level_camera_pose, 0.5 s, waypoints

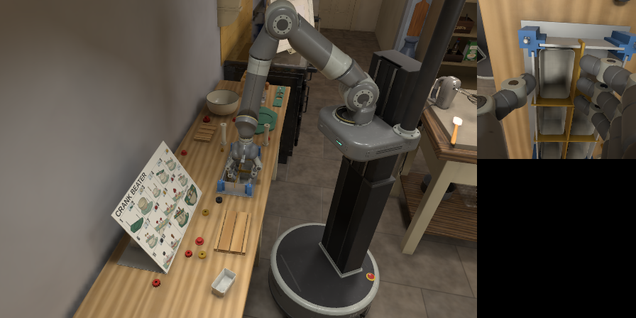R 33 955 1142, -3 100 2, -98 -3 18, 53, tips 0 -39 176, 30 37 178, 0 37 178, -30 37 178. Base. Camera 1036, 1 61 79, 100 -1 0
R508739536497600502402497518053t500500500i500500500m500500500r500500500 B500500500

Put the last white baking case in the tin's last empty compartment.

R508733536497600502402497518060t500496500i500504500m500503500r500504500
